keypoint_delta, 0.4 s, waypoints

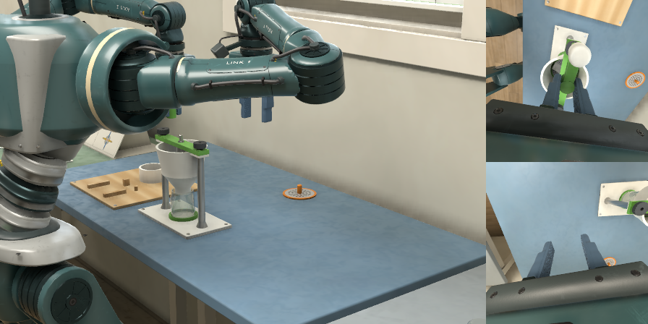R 23 367 1577, 0 100 0, -72 0 70, 46. L -165 404 1782, 0 100 0, 81 0 58, 21. Base. Camera 658, 0 28 96, 100 1 0

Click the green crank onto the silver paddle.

R500500500 L519502473485499486518499510 B500500500
